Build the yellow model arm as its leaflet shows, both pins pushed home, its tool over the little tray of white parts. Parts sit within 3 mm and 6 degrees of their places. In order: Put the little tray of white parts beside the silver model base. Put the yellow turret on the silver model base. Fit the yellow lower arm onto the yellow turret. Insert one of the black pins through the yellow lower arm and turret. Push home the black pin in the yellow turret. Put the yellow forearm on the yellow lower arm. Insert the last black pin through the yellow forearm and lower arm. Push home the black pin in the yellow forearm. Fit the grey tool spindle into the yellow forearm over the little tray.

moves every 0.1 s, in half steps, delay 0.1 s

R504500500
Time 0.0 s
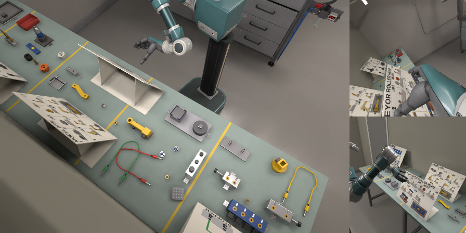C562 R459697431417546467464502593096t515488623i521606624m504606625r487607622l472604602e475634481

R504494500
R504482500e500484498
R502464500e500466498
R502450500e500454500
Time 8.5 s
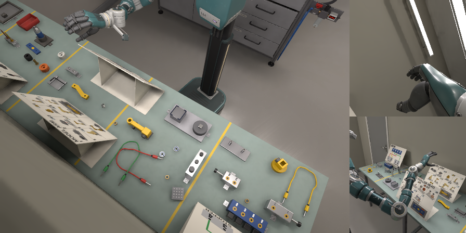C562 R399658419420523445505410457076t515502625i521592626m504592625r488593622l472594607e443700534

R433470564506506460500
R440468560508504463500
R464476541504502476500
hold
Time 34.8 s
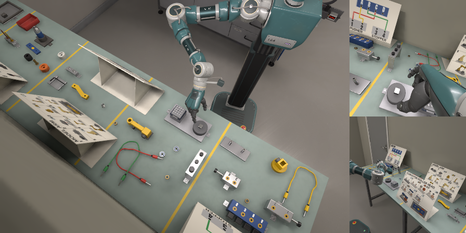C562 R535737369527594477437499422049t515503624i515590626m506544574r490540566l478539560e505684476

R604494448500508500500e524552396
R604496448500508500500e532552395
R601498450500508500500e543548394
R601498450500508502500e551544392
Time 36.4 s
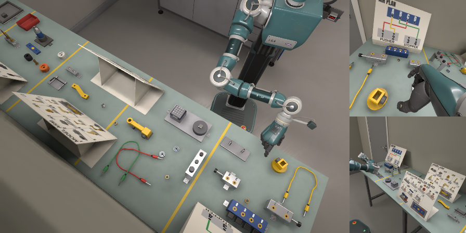C562 R616738325521594473420500440049t515503624i515590626m506544574r490540566l478539560e560707402

R570514467500508500500e574472467
R549510477500506500500e551468475
R532506485e534476483
R515502495498502500500e517488492
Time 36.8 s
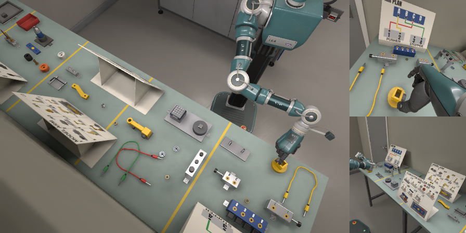C562 R631742318519594472417500444049t515503624i515590626m506544574r490540566l478539560e575703395

R506500501
hold
hold
hold
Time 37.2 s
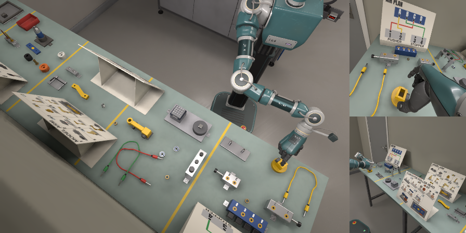C562 R633742317519594471417499445049t515503624i515590626m506544574r490540566l478539560e577701394

hold
R498500502
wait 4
Rt500498500i501502500m500500504
Rt500494500i503508500m499502520
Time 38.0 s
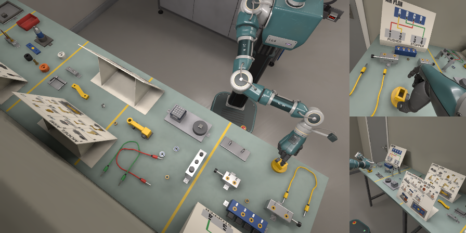C562 R632742317519594471417499445049t515503624i515590626m506544574r490540566l478539560e577701394

Rt500488500i506512500m499522542
Rt500487499i506512499m500555544
Ri505507499m501553527
Rm501534508
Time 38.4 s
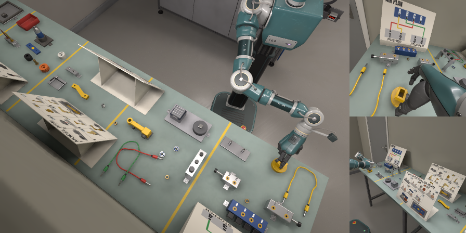C562 R632742317519594471417499445087t515490624i522605625m505581624r490540566l478539560e577701394

Rm501516500
hold
Rt500504501i500496501m500502499
R500508500t500511501i500490501m500493499e500496498
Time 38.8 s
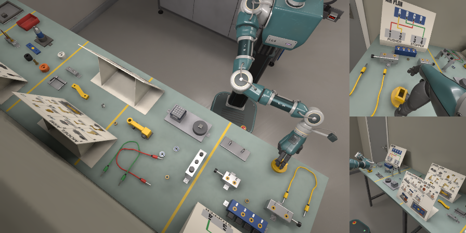C562 R632742317519594471417499445096t515488623i524605624m506605626r490540566l478539560e577701394

R500522500t500515501i500486501m500489500e498490496
R500544500502500500500t500513500i500488500m500488500e499486494
R500560500t500506500i500490500m500488500e502494496
R498564500t500505500i500496500m500495500e508510503
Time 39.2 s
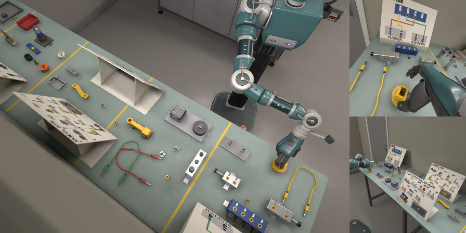C562 R632748317519594472417500445071t515505624i524589626m506592626r490540566l478539560e577700394

R500554502i500497500m500495500e509518507
R500538502t500506500i500499500m500499500r500500499
R500522502t501500500i500501500r500501500
R500510502t500499500i501500500m500499500r500501500
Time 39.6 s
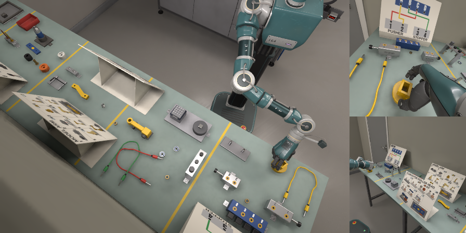C562 R632758316519594472417500445062t515510624i523586626m506587625r490540566l478539560e578702394

Rt500499500i500499500r500500501
R502500502i500499500r500499500
Rm500499500
hold
Rt500504500i500497500m500496500
R502500502t500509500i500491500m500491500
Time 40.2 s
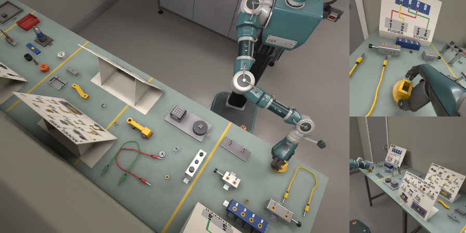C562 R632759316519594472417500445062t515508624i524585626m506586626r490540566l478539560e579703395

Rt500511500i500489500m500488500
Rt500511500i500488500m500488500
R502500502t500510500i500487500m500487500
Rt500510500i500494500m500498500
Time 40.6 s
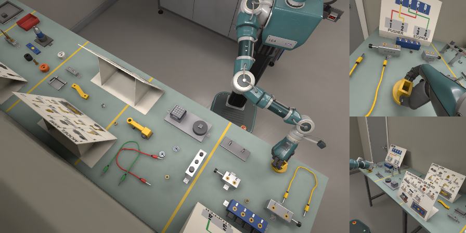C562 R632759316519594472417500445039t515519625i524574626m506573626r490540566l478539560e579703395

Rt500503499i500498499m500498499
Rt501511497i499496498m500495497r500501498l501501498
Rt501518495i498491497m500490496r500500497
Rt501519495i499490498r500500497l501501497
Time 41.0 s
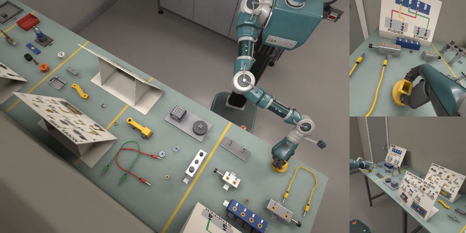C562 R632760316519594472417500445034t515521624i524570625m506570625r490540565l479539559e579703395

Rt502520495i499489498m499489497r500500497
Rr500500497l500500498
Rr500500497l500500498
Rr500500497l500500498
R500494502
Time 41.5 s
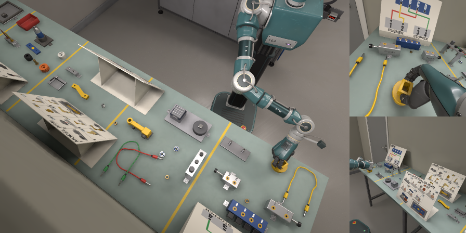C562 R632760316519594472417500445033t515522624i524570626m506570625r490540561l479540555e579703395

R500486502m500490497r500501497l500501498
R500470502
R500454502500498500500
R498442502500494500500t501520495r500501499l500501498
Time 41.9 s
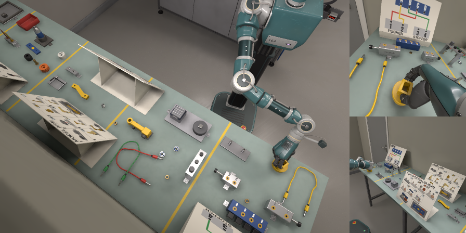C562 R632757316519594472417500445033t515522624i524570626m506570626r490541558l478541553e578702394

R492436501500488500500e467466493
R487440505500478500500
R481448504500472500500r499501499
R480460504500466500500
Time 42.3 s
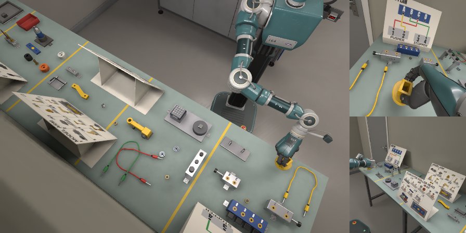C562 R631745317521594473422500438033t515522624i524570626m506570626r490542557l478542551e572696393

R478468504500462500500
R478472504500460500500
R478474504500458498500e440478516
R478474504500458498500
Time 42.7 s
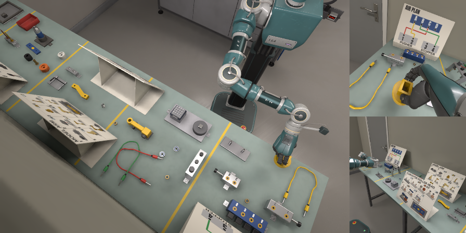C562 R626738317527594480440500420033t515522624i524570626m506570626r489542556l478542551e560693395

R478474504500460500500
R477474506500460500500
R478474504500460500500
R478472504500458500500
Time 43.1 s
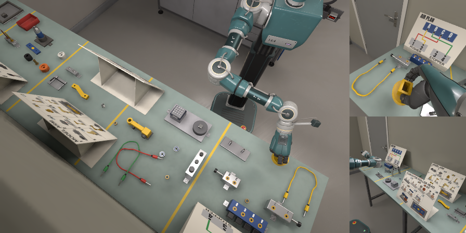C562 R622734318532594489466500406033t515522624i524570626m506570626r489542556l478542551e549689399

R480472502500458500500
R480474504500460500500
R480474504500460500500
R480474504500460500500e479480510
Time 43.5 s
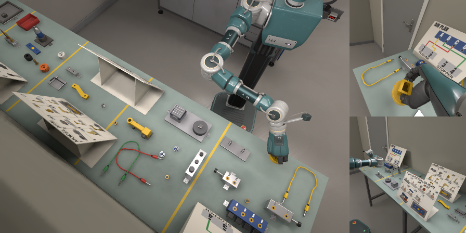C562 R617728319534594498494500400033t515522624i524570626m506570626r489542556l478542551e542685403

R480474502500460500500e485482507
R480474502500460500500
R482472502500458500500
R483476504500462500500
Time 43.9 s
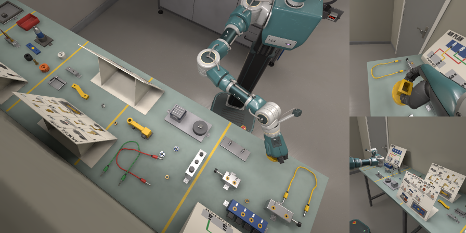C562 R612723319534594508522500402033t515522624i524570626m506570626r489542556l478542551e538682404

R485480505500468500500
R489486505500476500500t503520495r500501500
R494490503500482500500
R498492502500490500500
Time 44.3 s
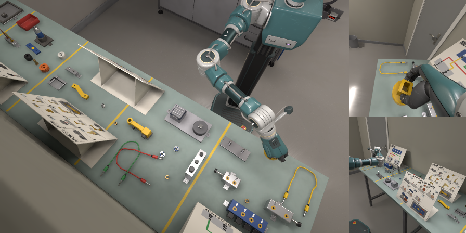C562 R608719320531594515543500410033t515522624i524570626m506570626r489543556l478542551e538682404

hold
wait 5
R504500502
hold
hold
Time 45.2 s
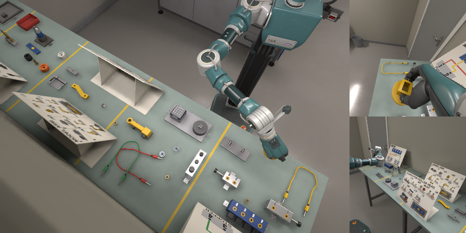C562 R608719320531594517547500412033t516522624i524570626m506569626r490543556l478542551e539682404

hold
B500499500
B498495500
B496487500
B494477500
B492468500
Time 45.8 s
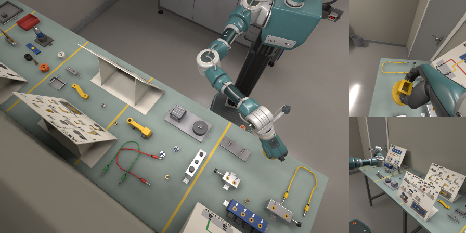C562 R607719321530594517547500412033t516522624i524570626m506569626r490543556l478542551e537682405

B489460500
B487454500
B486449500
B486446501
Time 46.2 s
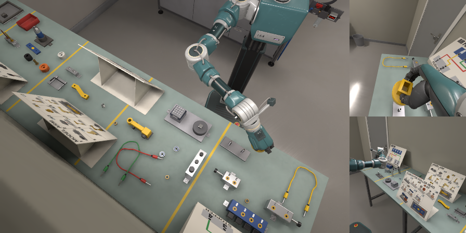C562 R594719330531594517547500412033t516522624i524570626m506569626r490543556l478542551e524682414

Rt501520495 B485444501
B484443501
B484443500
B485444500
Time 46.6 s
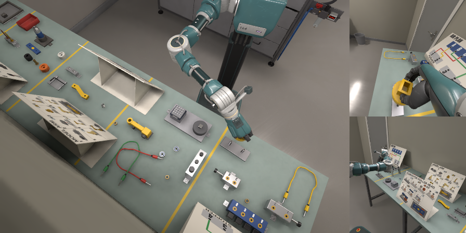C562 R574719343531594517548500412033t515522624i524570626m506569626r490543556l478542551e505682426

B486448500
B487453500
B489459500
B491465500
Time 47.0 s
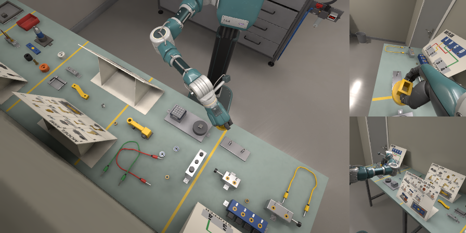C562 R555719355531594517548500412033t515522624i524570626m506569626r490543556l478542551e487682439

B493473501
B495482500
B497491500
hold
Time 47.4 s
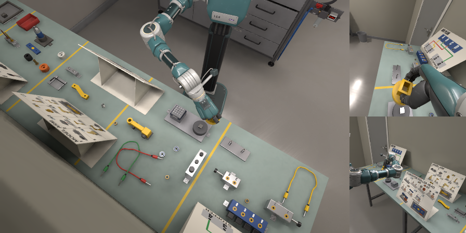C562 R545719362531594517548500412033t515522624i524570626m506569626r490543556l478542551e477682445

hold
hold
hold
hold
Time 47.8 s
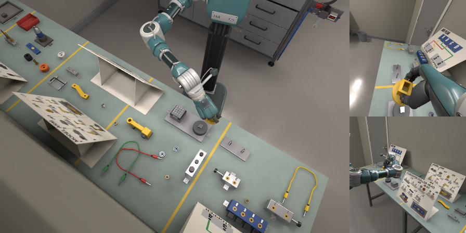C562 R546719362530594517548500412033t515522624i524570626m506569626r490543556l478542551e476682446

hold
hold
hold
R500504502500496500500
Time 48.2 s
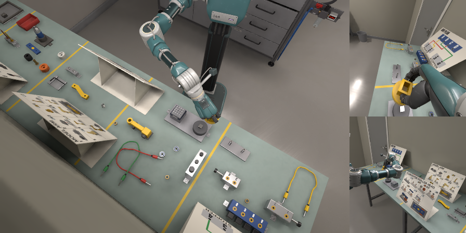C562 R545719362531594517548500412033t515522624i524570626m506569626r490543556l478542551e476682446

R498510504500492500500
R492520503500484500500
R489526505500476500500
R483538504500470502500
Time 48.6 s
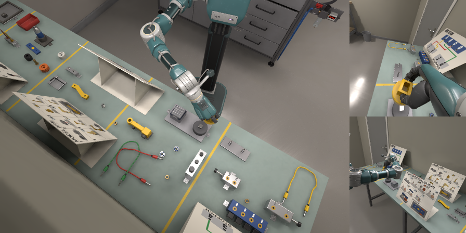C562 R543722363529594519554500416033t515522624i524570626m506569626r490543556l478542551e476683446

R483546506500464502500
R481548506498464500500
R481548506498464500500
R483548506500470500500
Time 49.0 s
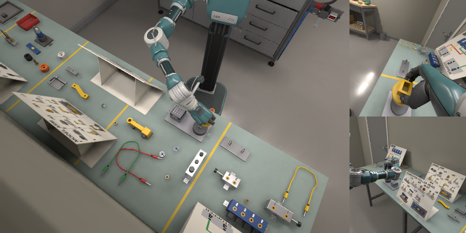C562 R539731364524594525573499432033t515522624i524570626m506569626r490543556l478542551e480688444

R489546505500476500500
R494540503500484502500
R498532504500490502500
R500522502
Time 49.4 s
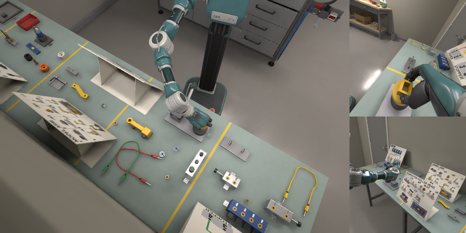C562 R536740365520594528583499444033t515522624i524570626m506569626r490543556l478542551e486692442

R502514502
hold
hold
hold
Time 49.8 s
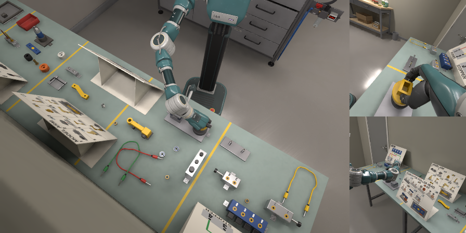C562 R536743365519594528583500444033t515522624i524570626m506569626r490543556l478542551e488693442

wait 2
R502500502
R502506500
R502510498498500498500
R502510498
R502508500500498498500
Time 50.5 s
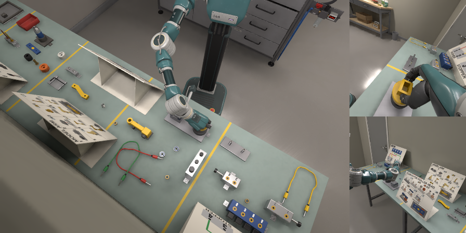C562 R536744364520594528583499444033t515522624i524570626m506569626r490543556l478542551e488694442

R502508500
R504508502
R502510502
R502508502
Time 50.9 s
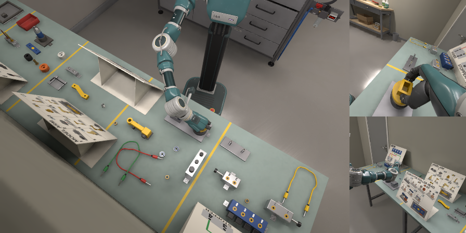C562 R536746364521594528584498445033t515522624i524570626m506569626r490543556l478542551e490695441

R502510502
R504508502
R504508502
R502508502
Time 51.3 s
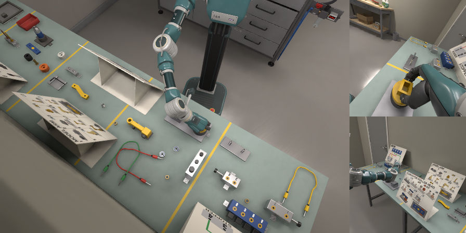C562 R536748364521594528584498445033t515522624i524570626m506569626r490543556l478542551e491696441

R502508502
R504506502
R504506502
hold
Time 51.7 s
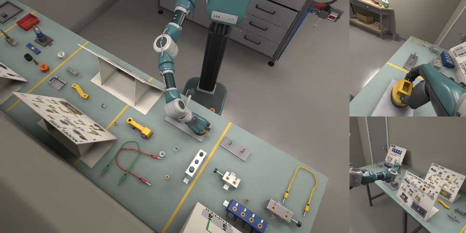C562 R536750364521594528584498445033t515522624i524569626m506569626r490543556l478542551e491696441

hold
R502498502
hold
hold
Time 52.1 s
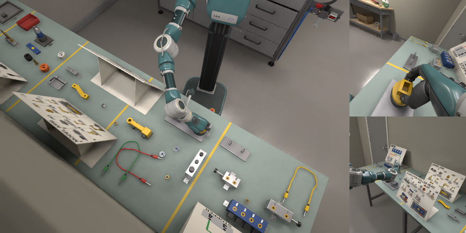C562 R536750364521594528584498445033t515522624i524569626m506569626r490543556l478542551e492696441

R504500502
R502498502
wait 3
Rt500514497i499493498m500493498
Rt500504499i500498499m500498499
Rt500499500i500501500m500501500
Rt500499500i500501500m500501500
Rt500498500i500502500m500502500
Rt500498500i500502500m500502500
Rt500494500i500507500m500507500r500499502l500499501
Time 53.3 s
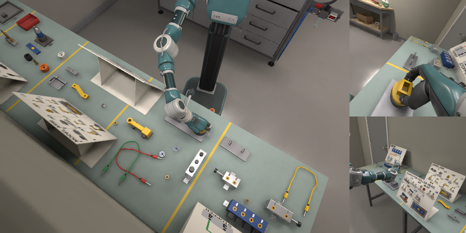C562 R536750364521594528584498445037t516519624i524572626m507571626r490543556l478542551e491696441

Rt500492500i500509500m500509500r500498503l500498504
Rt500495500r501497504l501497504
Rr500499506l501499505
hold
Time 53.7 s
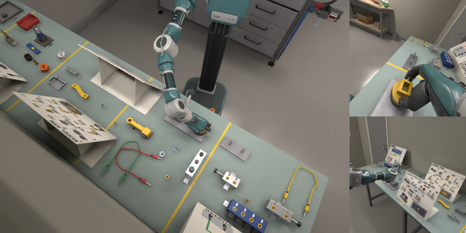C562 R536750364521594528584498445053t515512624i524580625m507580626r490541559l478540554e491696441

Rr500500504l501500503
R504498504r500500502l500500502
R504494504r500500502l500500502
R504486504
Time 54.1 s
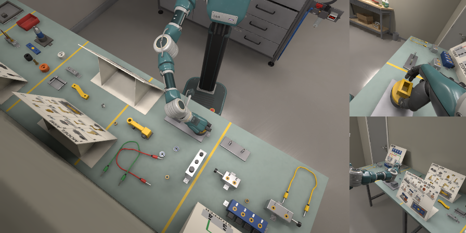C562 R536749364521594528584498445054t515512624i524581625m507581626r490540565l479539558e491696441

R504466502
R504448502
R502444502
R502458502
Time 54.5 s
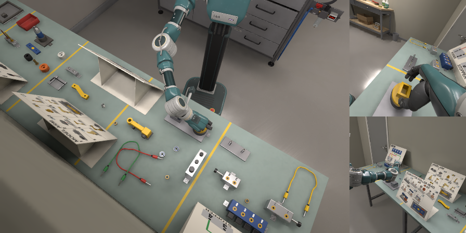C562 R536744364520594528584498445054t515512624i524581625m507581626r490541566l478539560e489694441

R502478502
R504492502
hold
hold
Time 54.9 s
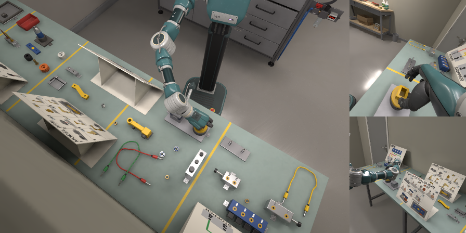C562 R536738364520594528584498445054t515512624i524581625m507581626r490541566l478539560e488692441

R506488505
R509474507
R517454510
R527438515
R536418518e486466501
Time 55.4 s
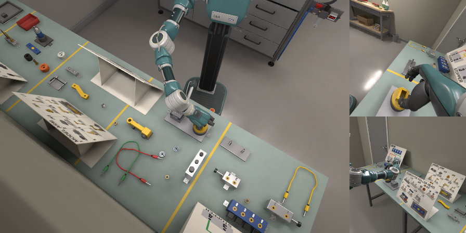C562 R537733365520594528584498445054t515512624i524581625m507581626r490541566l478539560e487691441

R544402522e488460497
R548396525e493454493
R550396525e501458492
R544406522e505458490
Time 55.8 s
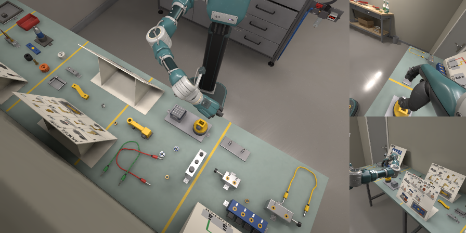C562 R545715368520594528583498445054t515512624i524581625m507581626r490541566l478539560e484683441

R538420520e507466493
R529440515e507470493
R521458510
R513478507
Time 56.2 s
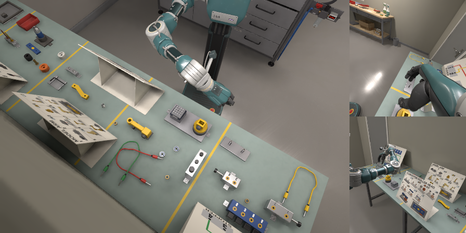C562 R552699372520594528584498445054t515512624i524581625m507581626r490541566l478539560e484675439

hold
hold
hold
B500499501
B498495503
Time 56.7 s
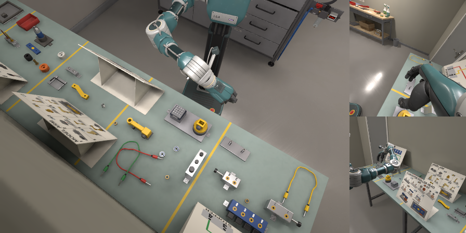C562 R554696373520594528584498445054t515512624i524581625m507581626r490541566l478539560e485674439

B496489506
B494482509
B493476513
B491470516
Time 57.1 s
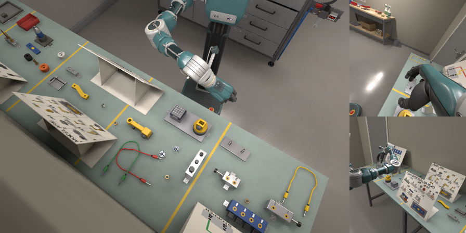C562 R553696375520594529584499446054t515512624i524581625m507581626r490541566l478539560e482674440

B489465519
B488460522
B487455525
B486451527
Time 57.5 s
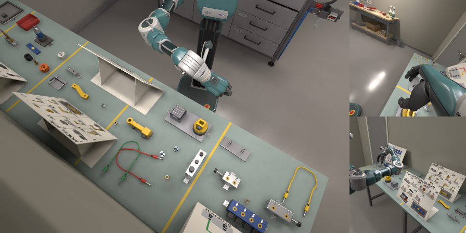C562 R548696382518594530587499451054t515512624i524581625m507581626r490541566l478539560e475674444

B484447529
B483444530
B483442532
B482440533
